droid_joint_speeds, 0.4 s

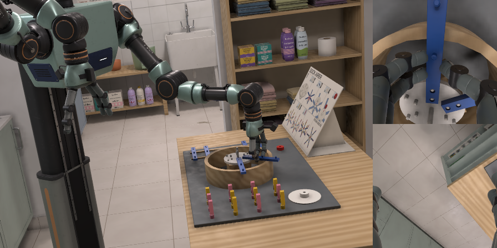R joints -17 143 118 -47 53 110, 429 -360 432, 0 0 -100, 0 100 0, 126, tips 0 -75 146, 12 74 147, -12 74 147. L joints 33 2 57 -3 -91 93, 589 277 94, 0 8 -100, 7 -99 -8, 12, tips 0 14 144, 12 -15 146, -12 -15 146. Torso joints 937. Base. Camera 1359 -1276 789, -54 79 -30, 84 53 -12

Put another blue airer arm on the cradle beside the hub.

[0.00, 0.00, 0.00, 0.00, 0.00, 0.00, 0.00, 0.000, 0.000, 0.000, 0.000, 0.000, 0.000, 0.000, 0.000, 0.000, 0.00, 0.00, 0.01, 0.00, -0.01, 0.00, 0.86, 0.000, 0.070, 0.033, 0.000, -0.063, 0.024, 0.000, -0.064, 0.024, 0.000, 0.000, 0.000, 0.000]
